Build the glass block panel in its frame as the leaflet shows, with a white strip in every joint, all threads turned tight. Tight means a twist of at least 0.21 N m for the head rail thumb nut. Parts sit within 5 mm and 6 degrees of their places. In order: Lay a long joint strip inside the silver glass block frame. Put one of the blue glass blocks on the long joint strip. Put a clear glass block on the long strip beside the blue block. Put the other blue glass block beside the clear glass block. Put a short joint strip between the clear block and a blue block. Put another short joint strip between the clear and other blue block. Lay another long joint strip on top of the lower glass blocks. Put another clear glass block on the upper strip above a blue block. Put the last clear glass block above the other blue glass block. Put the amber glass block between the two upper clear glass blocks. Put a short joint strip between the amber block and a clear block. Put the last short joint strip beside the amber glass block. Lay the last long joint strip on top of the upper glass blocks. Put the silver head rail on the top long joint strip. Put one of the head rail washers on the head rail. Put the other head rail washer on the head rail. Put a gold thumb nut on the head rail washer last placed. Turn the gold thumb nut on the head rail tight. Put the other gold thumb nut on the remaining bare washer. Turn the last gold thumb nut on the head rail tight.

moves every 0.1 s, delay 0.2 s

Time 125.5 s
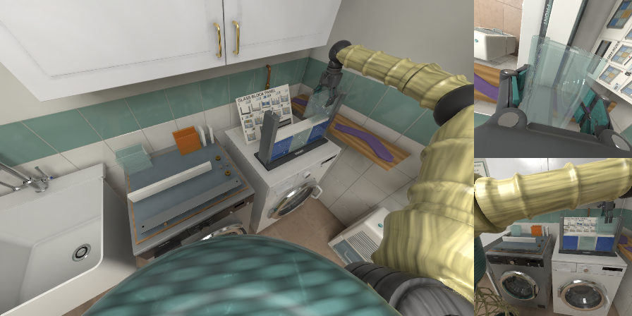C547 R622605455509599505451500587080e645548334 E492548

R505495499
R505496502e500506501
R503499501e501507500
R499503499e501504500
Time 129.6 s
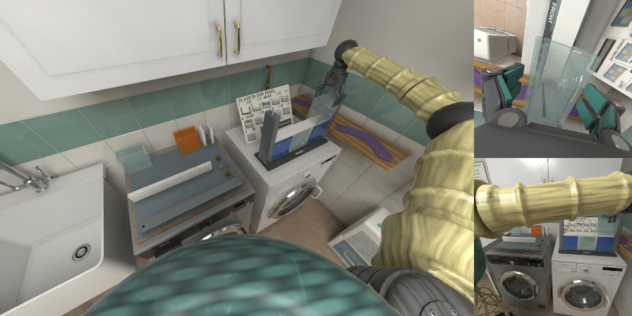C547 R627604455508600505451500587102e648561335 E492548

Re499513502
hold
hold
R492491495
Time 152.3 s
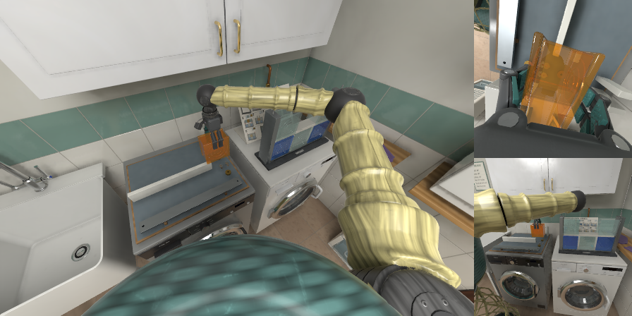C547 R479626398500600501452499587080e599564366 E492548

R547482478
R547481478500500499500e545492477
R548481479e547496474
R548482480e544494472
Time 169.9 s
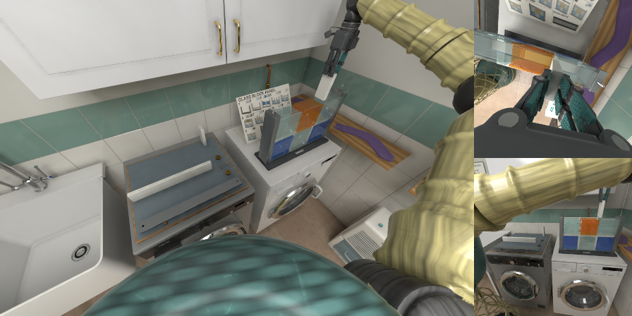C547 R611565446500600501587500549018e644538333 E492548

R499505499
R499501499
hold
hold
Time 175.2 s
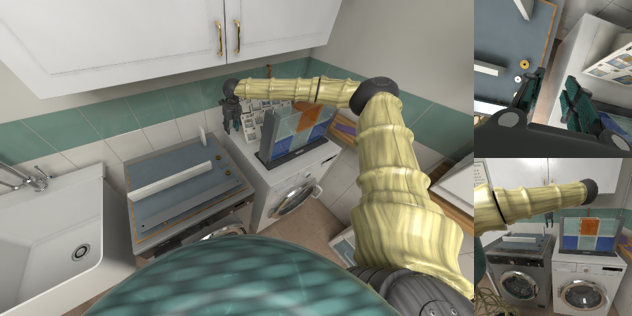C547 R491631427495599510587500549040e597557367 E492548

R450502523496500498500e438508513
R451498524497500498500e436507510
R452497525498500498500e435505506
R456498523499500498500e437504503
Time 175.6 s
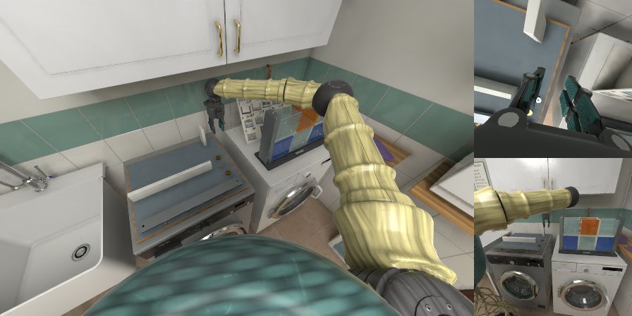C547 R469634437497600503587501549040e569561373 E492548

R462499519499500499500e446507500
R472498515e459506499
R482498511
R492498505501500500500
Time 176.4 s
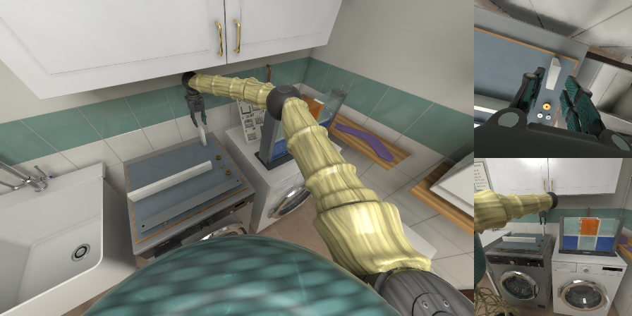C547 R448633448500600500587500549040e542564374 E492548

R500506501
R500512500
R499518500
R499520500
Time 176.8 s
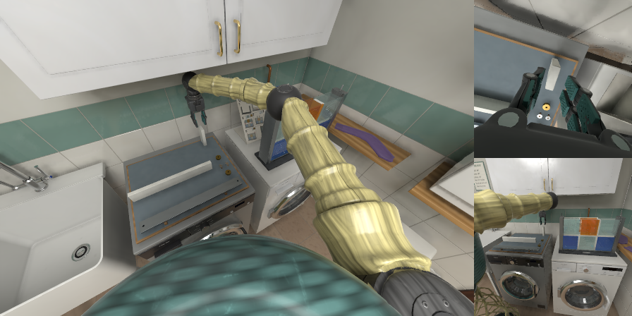C547 R448634449500600500587500549040e542564374 E492548

R500517499e499511501
R500512499e500511501
R500506500e500506500
R500502500
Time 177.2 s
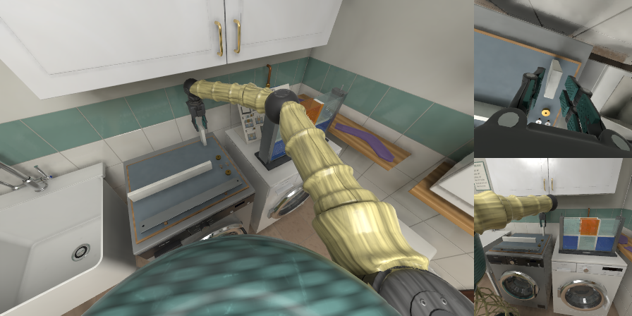C547 R448643448500600500587500549040e542570374 E492548

hold
R500499500500501500472
R500499500
hold
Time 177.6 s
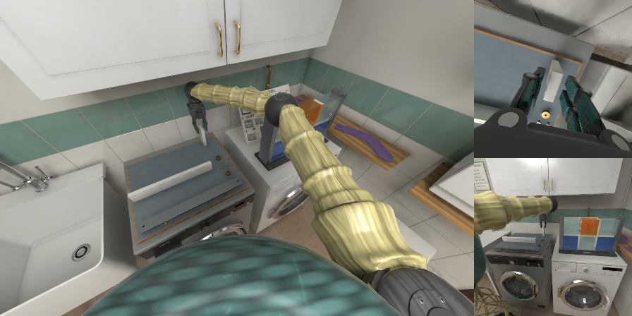C547 R448645448500600500587500549040e542571374 E492548

hold
hold
hold
R500492499500500500492
R502485499
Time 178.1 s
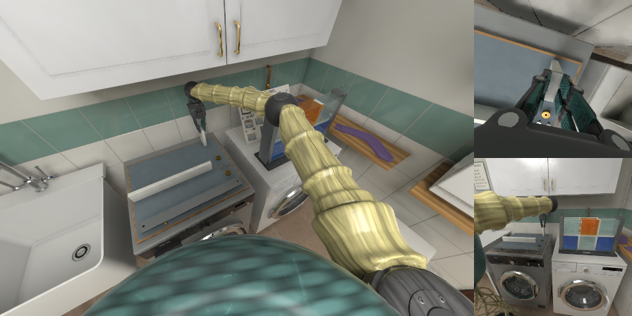C547 R448644448500600500588500548019e541571374 E492548

R507480496501499500500
R513480491502499500500
R523485485503500500500e540486501
R533490479505500501500e553488501
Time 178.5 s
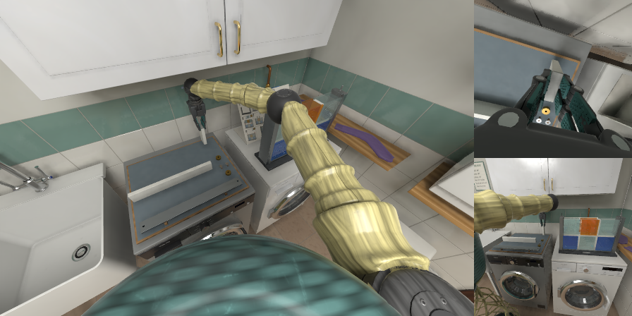C547 R450638447500600502587499549018e548565374 E492548

R541495475506500502500e563488498
R545495473507500502500e568486493
R546494473508501502500e565487490
R546490475508501502500e564486486
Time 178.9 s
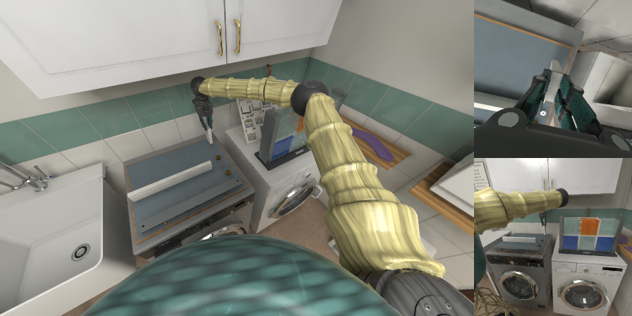C547 R464634438498599511587496549018e573558373 E492548

R546484477506500502500e558486484
R546479480504500501500e553485482
R544473484502500500500e545485482
R542468489501500499500e539484482
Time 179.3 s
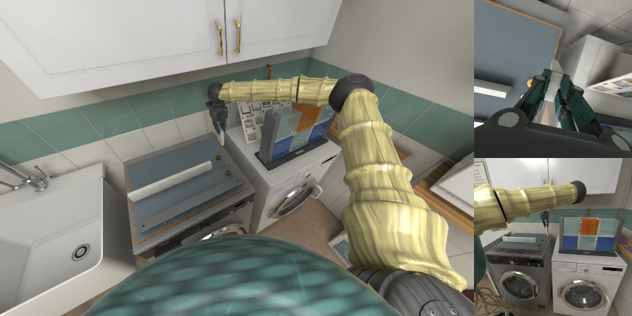C547 R484628427495597523588493548018e599552365 E492548

R540465493499500499500e537485481
R539463496497500499500e532487482
R538462499497499499500e529487482
R537461503496499500500e525487483
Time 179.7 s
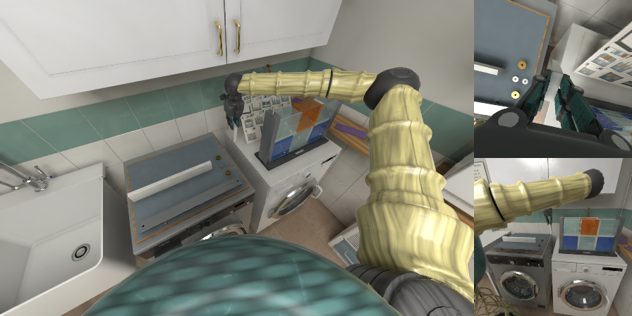C547 R502615422495597524588493548018e616546357 E492548

R537460505496500500500e523488483
R536459507496500500500e519489485
R535459509496500499500e515489487
R535460511496500499500e513488488
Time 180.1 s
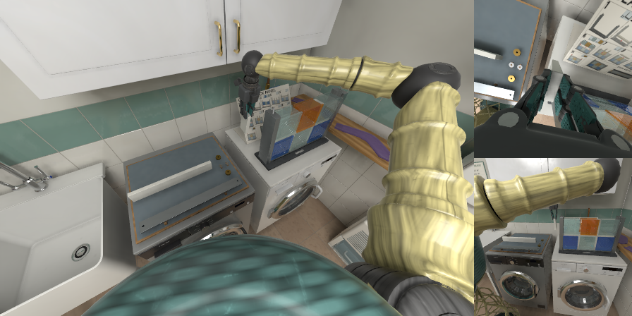C547 R517600423495598519587495549018e624542351 E492548

R535460512e512489488
R534460511499500500500e511490489
R535460511499500500500e511490488
R536463510499500501500e511491488
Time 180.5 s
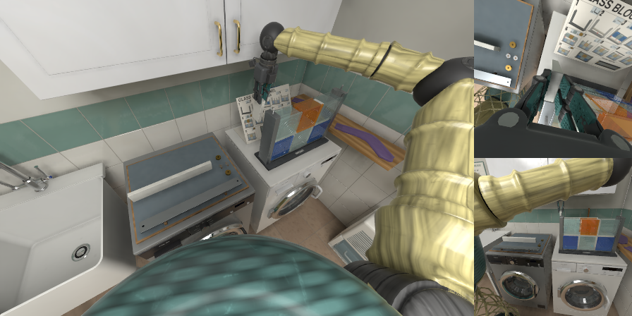C547 R534580427495599514587497549018e632536344 E492548

R539467508499501500500e512494488
R542472505497501500500e513496488
R546481500495500498500e513497488
R549491496493500496500e514499487
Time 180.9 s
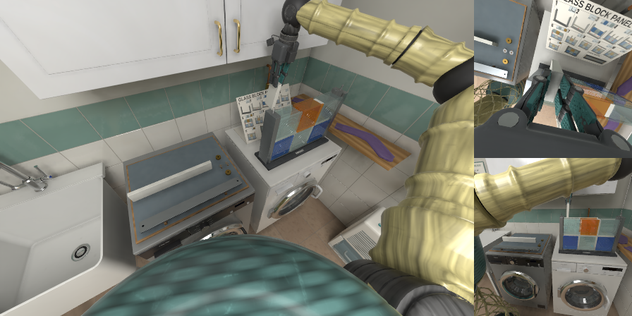C547 R551565431494599512587499549018e637533338 E492548

R545500494494500496500e514503489
R539505493495500496500e514505489
R529506494496500497500
R519504496
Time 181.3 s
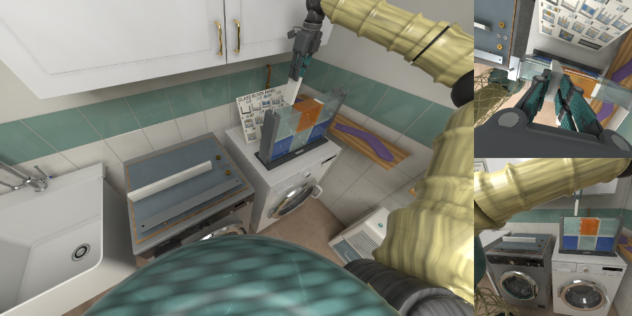C547 R571562429497600504587500549018e643534333 E492548

R508501498
hold
hold
R499500499
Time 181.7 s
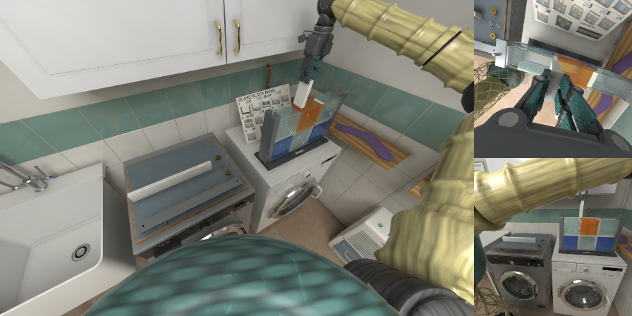C547 R579563428499600501587500549018e645535331 E492548

R500501499
R500505499
R500509500
R500511500
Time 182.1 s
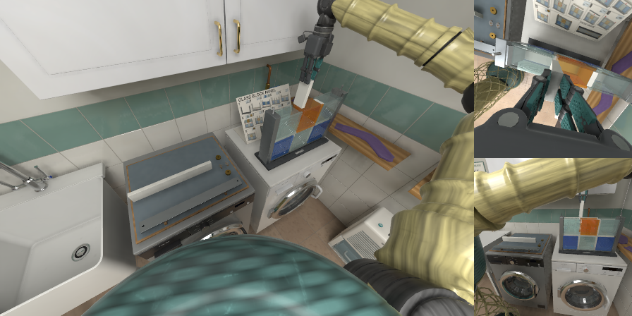C547 R579564428499600501587500549018e646535331 E492548

R499510500
R499506499
hold
hold
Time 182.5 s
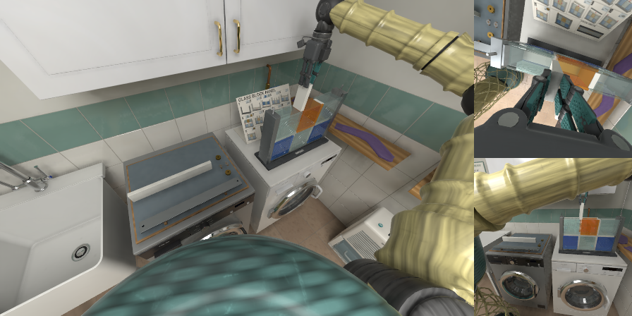C547 R579568428500600501587500549018e646536330 E492548

R499501500
R499503500
R499510500e502506500
R499520500e504511500
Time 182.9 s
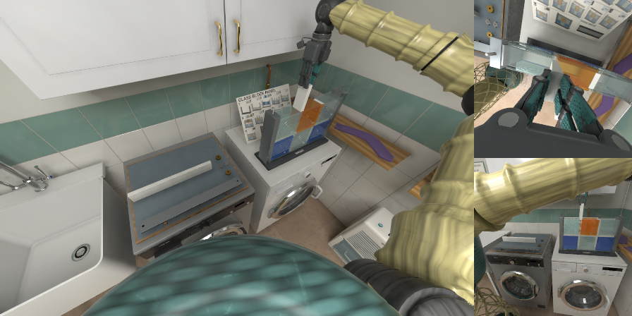C547 R579568428500600501587500549018e646536330 E492548

R499533500e506515499
R500535501e505515500
R500532500
R499531498
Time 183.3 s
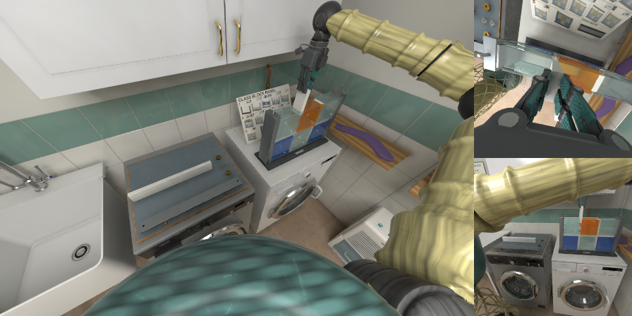C547 R579577428499600501587500549018e648541330 E492548

R499527499
R499523500
R499518500
R499512499500500500511e501507501
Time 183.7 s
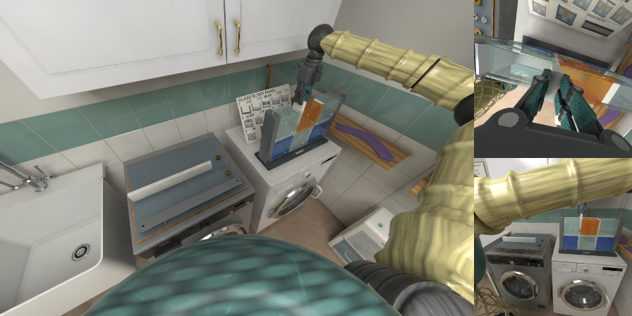C547 R579591428500600501587500549018e649545330 E492548

R499505499
hold
hold
hold
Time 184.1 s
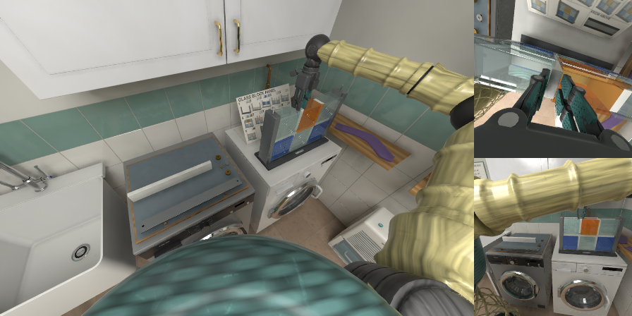C547 R579595428499600501587500549030e650547330 E492548

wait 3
R499492499
R497484498500499500500
R490478496500496500500
R482477494500493500500
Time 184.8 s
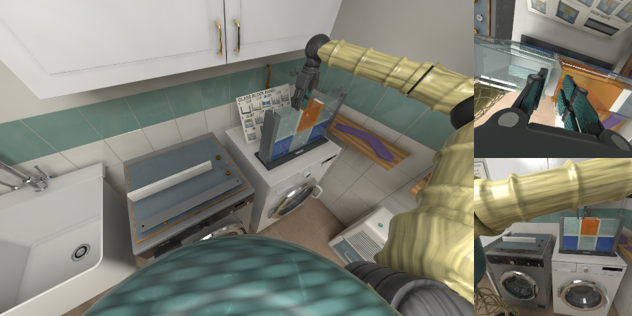C547 R579593428499600501587500549030e649545330 E492548

R470478490500489500500e490492508
R460481486499485500500e486493512
R453484484499484500500e483491514
R450487483499484500500e481491515
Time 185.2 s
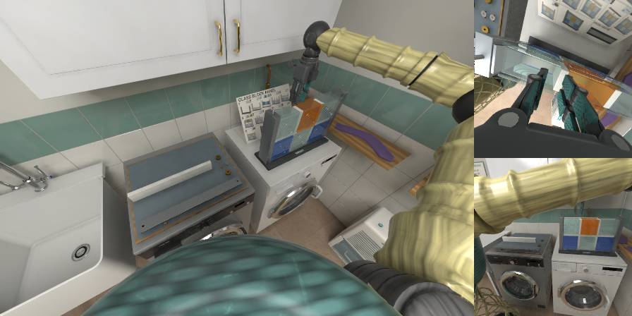C547 R569584425499600500580500560030e645541333 E492548

R449490482499484501500e480491515
R450495482499485501500e480494515
R451504483499485501500e479497516
R451513483500484501500e478499517
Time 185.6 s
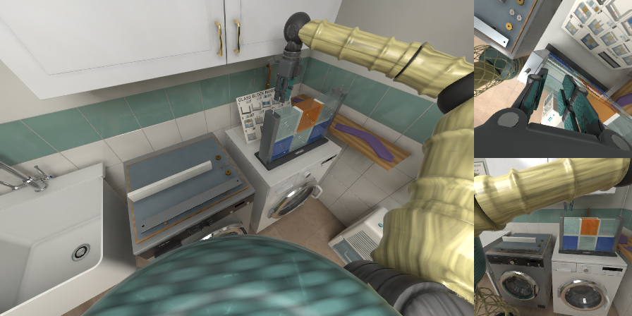C547 R550579418499600499565501576030e639538338 E492548

R453520483501484501500e480503516
R455525484501484501506e481507516
R457529484501484501500e481510516
R459531485502485500500e480510516
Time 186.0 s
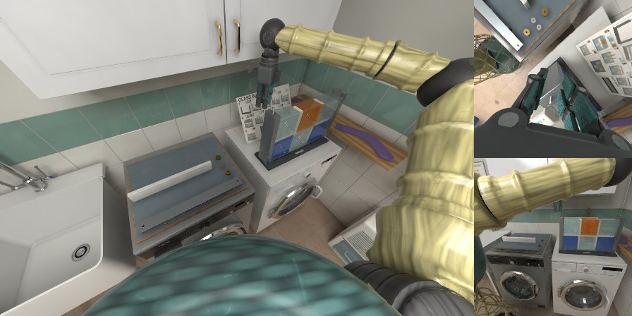C547 R527585410499600499543501590030e628539347 E492548

R460532486502485500500e479511516
R460533486501485500500e476512517
R460534486500484500500e474512517
R461533487500484500500e472513517
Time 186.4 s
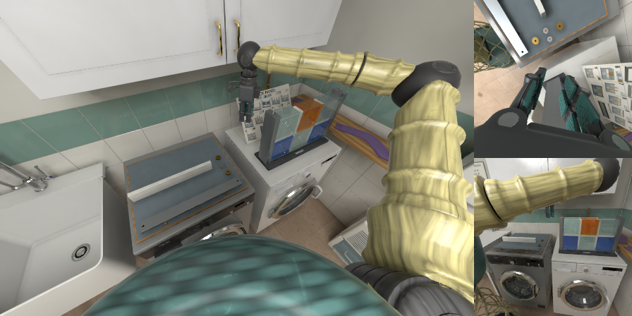C547 R509599404499600501520499598036e618543355 E492548

R460533487500485500500e470514517
R459533487500485500500e470514516
R460533488500486500500e469514515
R460533488500486500500e466517515
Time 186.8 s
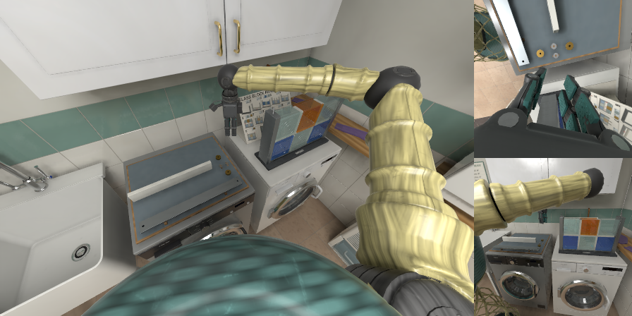C547 R493612399500600501500499600036e608547361 E492548

R460533488500485500500e465519514
R460533488500485501500e465517512
R460533488500484500500e463517511
R460533488500484500500e462519510
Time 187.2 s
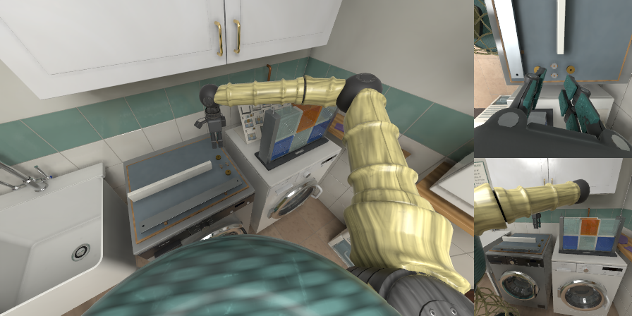C547 R474629394500600500475500597036e589556369 E492548

R464530490500487500500e465518508
R470525491500491500500e472514505
R478519493501495501500e480510503
R485513495501497501500e486509502
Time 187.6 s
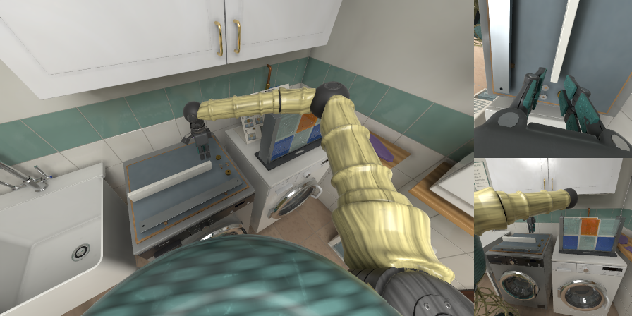C547 R459641390501600500456501590036e576563372 E492548

R492505498
hold
hold
hold
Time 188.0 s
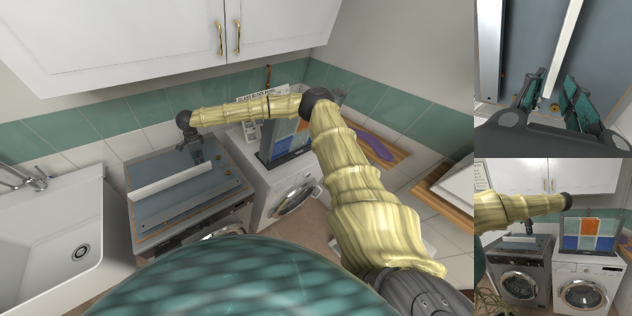C547 R452647388500600500451500587036e569566374 E492548

hold
hold
hold
R501500500
hold
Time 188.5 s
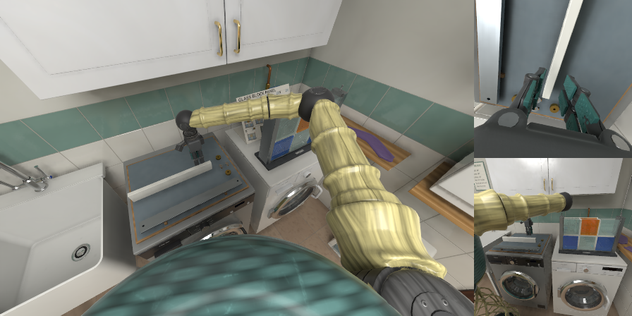C547 R452647388500600501451499587036e569566374 E492548

hold
hold
R489501494
R477502487
R464504480e466506502
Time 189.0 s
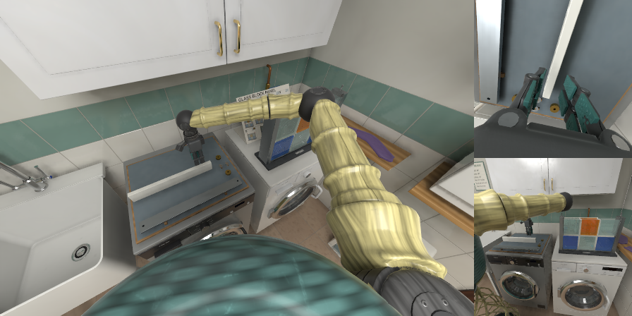C547 R451647388500600501451499587036e568566374 E492548

R457505476e460508501
R455506474e456506500
R457506475e457506498
R464509479e464508498
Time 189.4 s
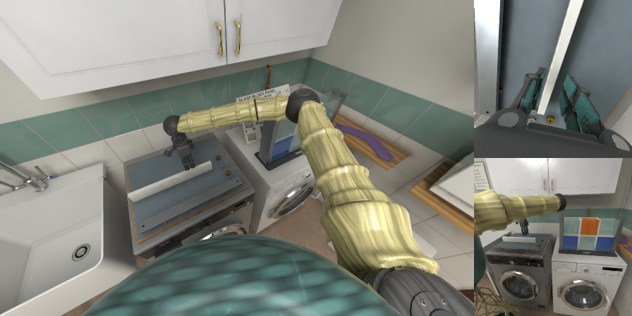C547 R438649380500600500451500587036e556567374 E492548

R473515484
R483519491
R492527495e490516499
R498526498e495518499
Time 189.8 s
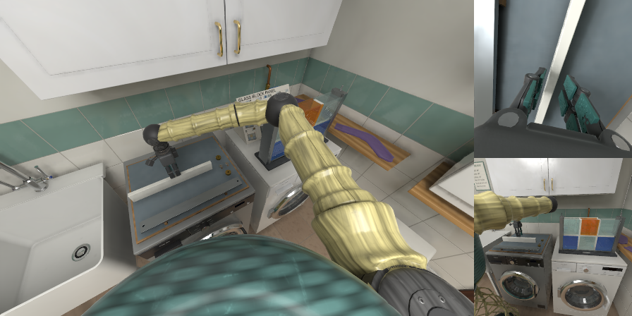C547 R421655371500600501451500587036e538572373 E492548

R500520499
R500509500
hold
hold
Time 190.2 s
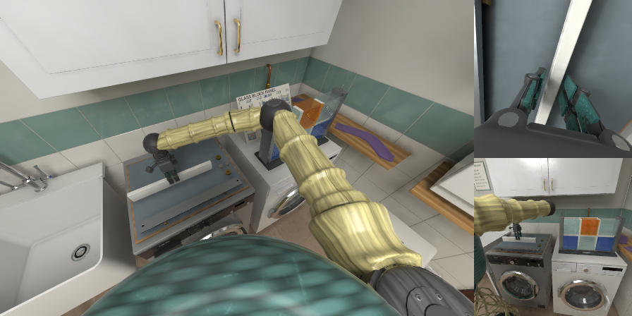C547 R420663370500600500451500587036e537576373 E492548

R500500501500500500476
hold
hold
hold
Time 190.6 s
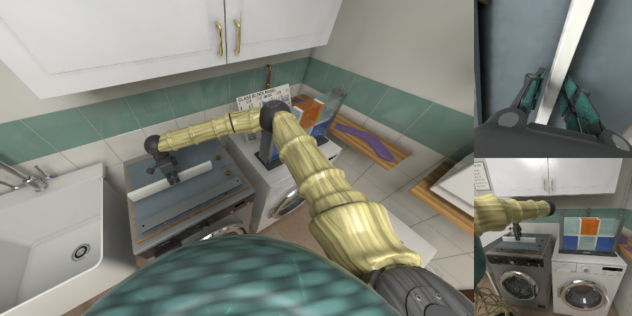C547 R420665370500600500451500587028e537577373 E492548

hold
hold
R501492500
R503483499
R510474498e513484503
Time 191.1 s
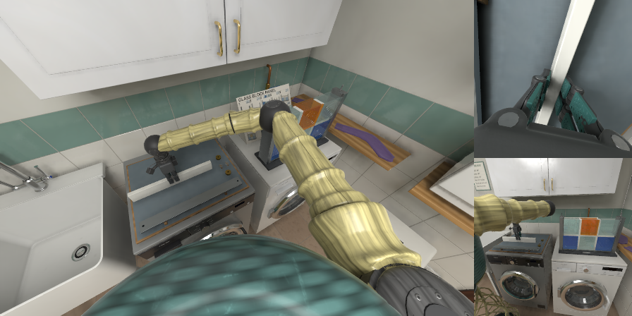C547 R420664370500600500451500587019e537576373 E492548

R518468496501500501500e521482503
R529465495502500502500e533478503
R538464495503500502500e542475503
R543468493503500501500e546479501
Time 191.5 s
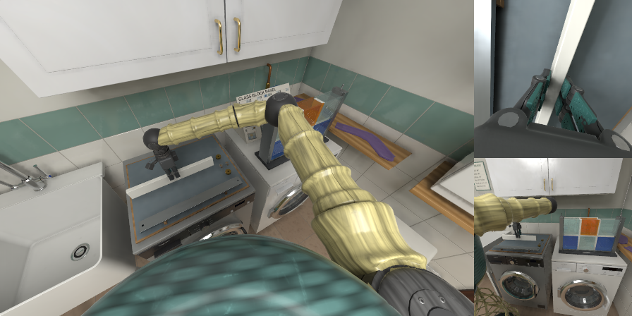C547 R424654369499600501451498587019e542570374 E492548

R543468494503500502500e548478499
R544471493503499502500e548480496
R544467495503500501500e549478494
R545469494503500501500e547479491
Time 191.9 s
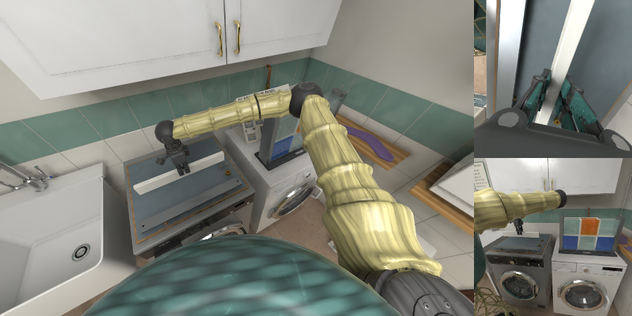C547 R441641367496600507451492587019e562561374 E492548

R544468495503500502500e549478488
R544469495503500502500e548482486
R544469496503500501500e549485485
R545470496504501501500e550485482
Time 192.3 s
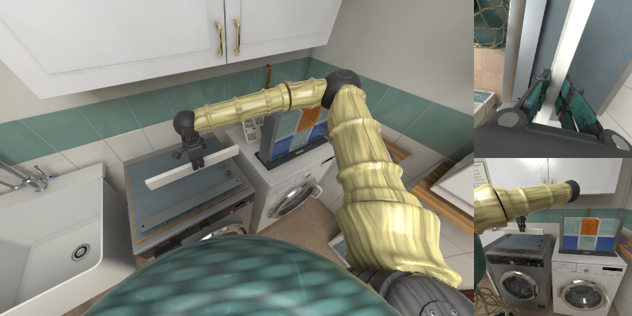C547 R461627364493599512451486586019e584551370 E492548

R546471497504501502500e552487478
R547471499503500502500e555488474
R547473501503500502500e552492472
R548475503504500502500e552496469
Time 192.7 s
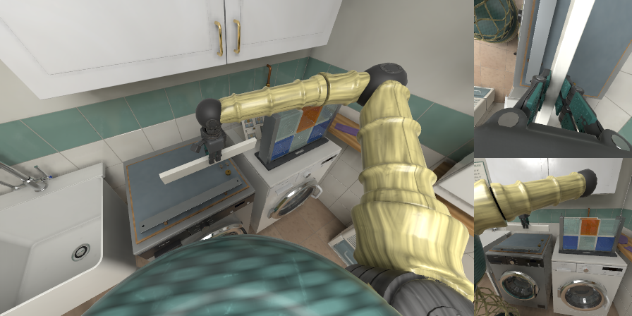C547 R483613362489598519453478585019e612544358 E492548

R548476506504500502500e555497465
R549478509504500502500e553500462
R549480512504500502500e550506461
R549482515504500502500e549509459
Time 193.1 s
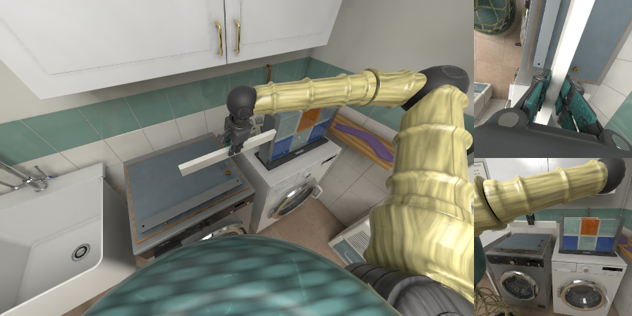C547 R503602364486596524453472584019e635543343 E492548

R548485517504499502500e545511458
R548486520505499502500e542512457
R548487521505499502500e537514458
R547489522505499502500e533515459
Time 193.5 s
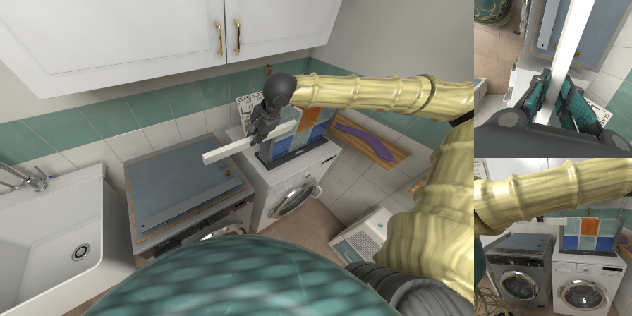C547 R525595370482594530453465581019e655548324 E492548

R546491523504500502500e529514461
R546491524504500502500e525514463
R546492525504499502500
R546493525504499502500
